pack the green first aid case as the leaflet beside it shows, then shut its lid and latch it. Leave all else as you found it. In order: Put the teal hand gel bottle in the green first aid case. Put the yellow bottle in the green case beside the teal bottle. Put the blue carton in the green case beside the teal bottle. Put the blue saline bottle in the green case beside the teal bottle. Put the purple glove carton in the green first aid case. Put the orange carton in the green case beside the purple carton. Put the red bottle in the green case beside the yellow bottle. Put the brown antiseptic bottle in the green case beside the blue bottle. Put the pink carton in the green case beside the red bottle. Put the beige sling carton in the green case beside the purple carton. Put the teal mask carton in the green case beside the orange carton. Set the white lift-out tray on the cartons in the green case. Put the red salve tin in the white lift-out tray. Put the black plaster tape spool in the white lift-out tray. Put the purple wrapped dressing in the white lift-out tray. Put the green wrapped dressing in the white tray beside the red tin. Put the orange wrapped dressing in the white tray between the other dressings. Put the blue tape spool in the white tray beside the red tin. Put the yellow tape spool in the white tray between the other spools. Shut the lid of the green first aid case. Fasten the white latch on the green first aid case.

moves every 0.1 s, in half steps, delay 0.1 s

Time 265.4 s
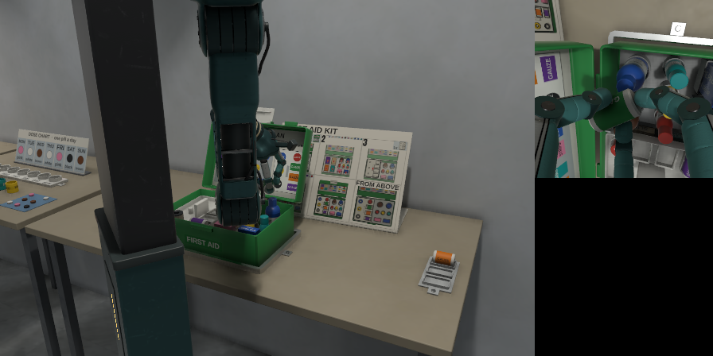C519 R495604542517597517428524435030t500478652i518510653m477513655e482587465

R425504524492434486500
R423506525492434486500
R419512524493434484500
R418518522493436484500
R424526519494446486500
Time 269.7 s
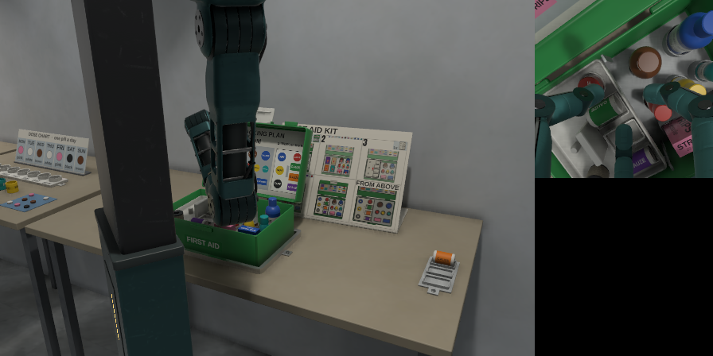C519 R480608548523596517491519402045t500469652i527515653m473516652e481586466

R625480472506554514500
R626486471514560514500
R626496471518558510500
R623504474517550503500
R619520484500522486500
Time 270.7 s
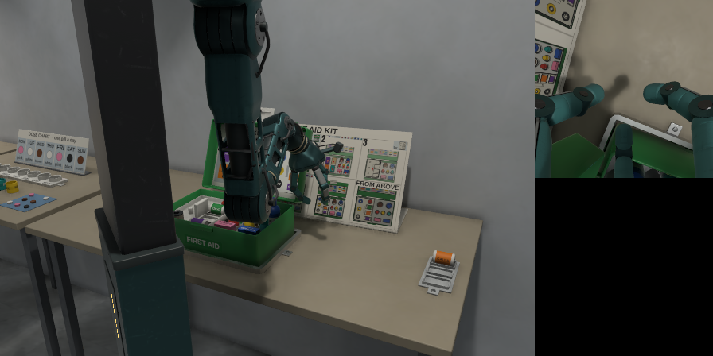C519 R536616540527596495435514426045t500469652i527515653m473516652e490585471

R567524488506566511500
R565520483508568509500
R575520476510570507500
R588520472510568507500
R603518460508560506500
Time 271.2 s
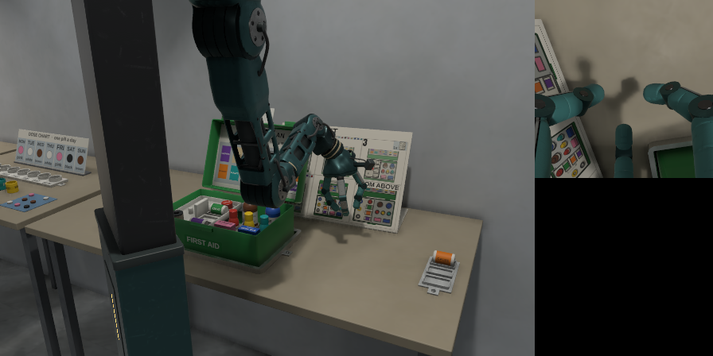C519 R555622535513599490403510478045t500469652i527515653m473516652e500582481

R613512450507550501500
R615504437506544497500
R612496431506540494500
R609490428506538494500
R606486426504536493500
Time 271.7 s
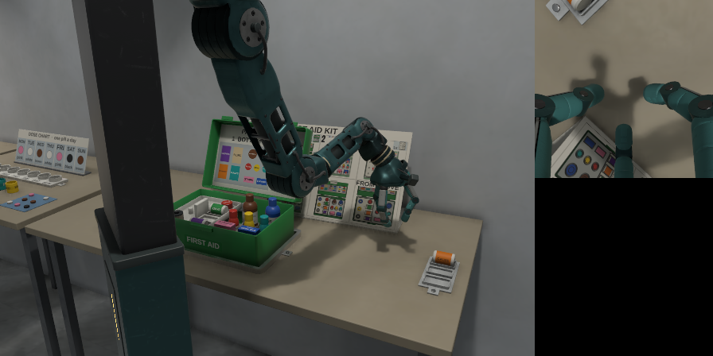C519 R584623519509599492402511519045t500469652i527515653m473516652e514577482

R602488424504536493500
R597494424506534494500
R580506435506528497500
R561518451504520499500
R534528472503512497500
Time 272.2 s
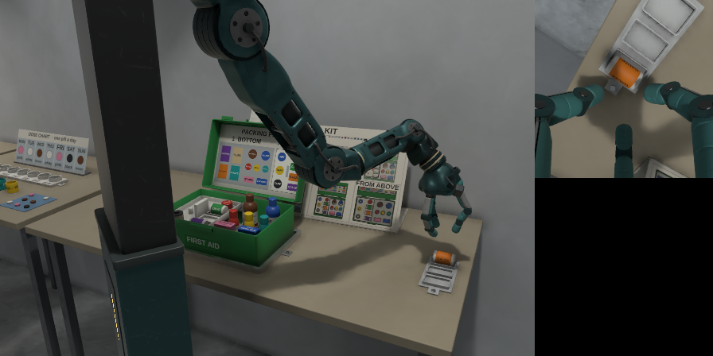C519 R607623502510599494411512545045t500469652i527515653m473516652e529570480

R513530490
R500522500
hold
hold
hold
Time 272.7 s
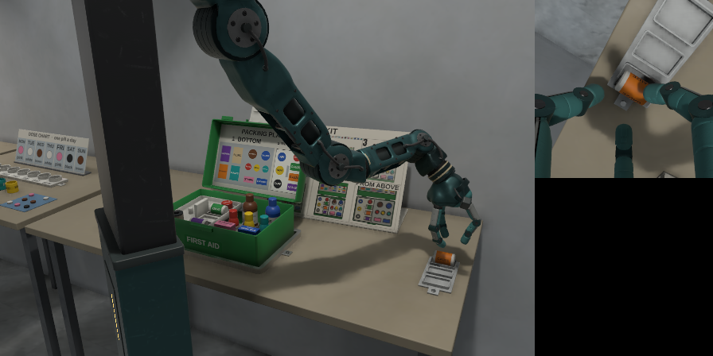C519 R609627501511599494412513546045t500469652i527515653m473516652e529570480

R500518494500502500500
R501536490501502501500
R500544492
R500540497
R500534500
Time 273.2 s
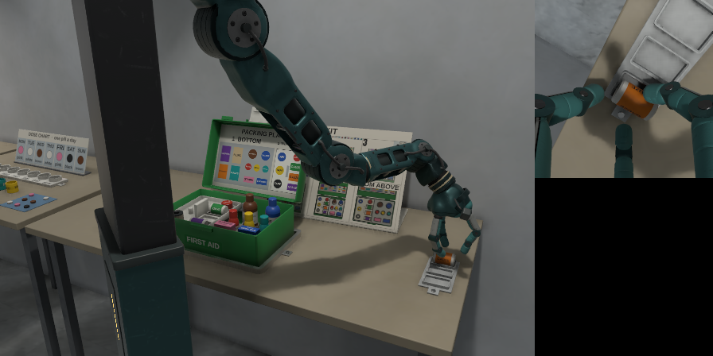C519 R609636499510599494413512547045t500469652i527515653m473516652e530570479

R500526500
R500514500
hold
hold
Rt500503501i497499501m502499501
hold
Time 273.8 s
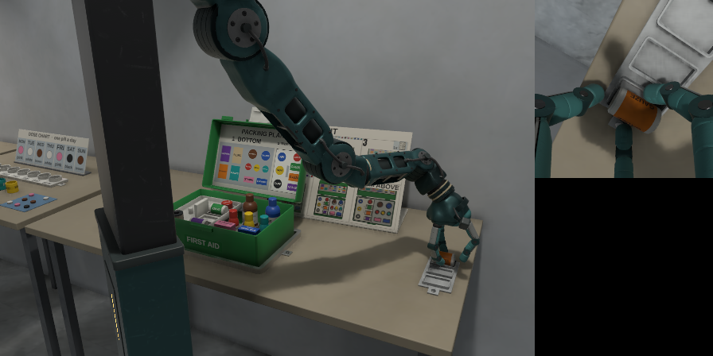C519 R609639499511599495413512547045t500470653i526515653m473516652e531569480

Rt500503501m502499501
Rt500505500i497498500m503499501
Rt500506500i496498500
Rt500506500m503499501
Rt500505499i496498499m503498500
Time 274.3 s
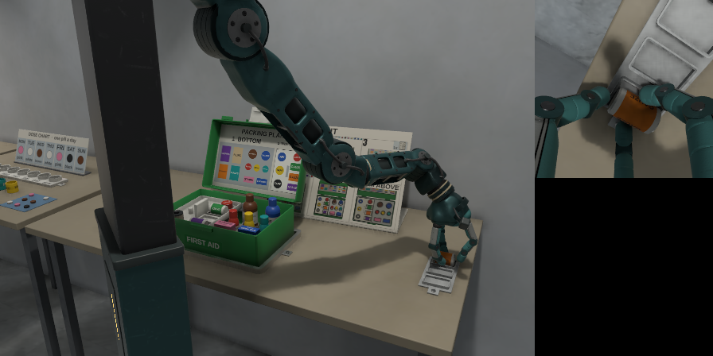C519 R609639499511599494413512547034t500477653i522513654m476514654e531569480

Ri496497499m504498500
Ri495497499m504497499
Rt500502499
Rm504498499
Rt500503499
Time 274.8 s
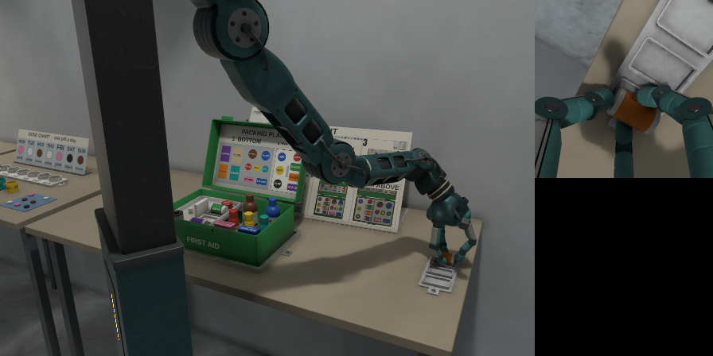C519 R609639499511599495413512547030t500480653i520512654m477513654e531569480

Rt500504499
R500496500
R500492500
R500488500
R500484500
R500476500
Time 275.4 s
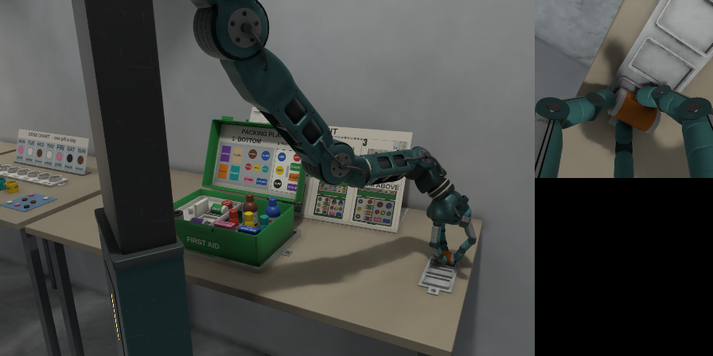C519 R609636499511599495413512547029t500481652i520512654m477513654e530569479

R500470500
R500478500
hold
hold
hold
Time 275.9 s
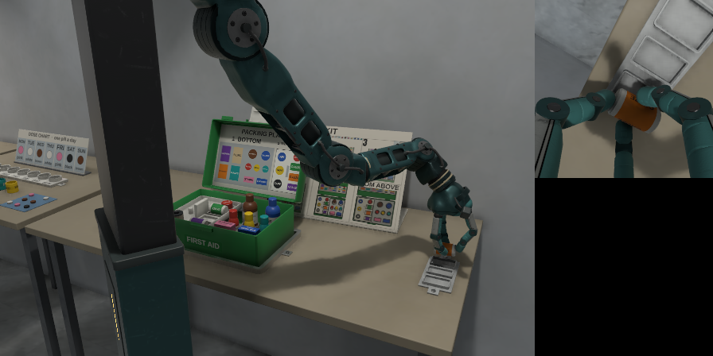C519 R609632499511599495413512547029t500481652i520512654m477513654e530570479

R497486508500496503500
R491472523501492504500
R484470544503484506500
R477480559503480509500
R477488556503480509500
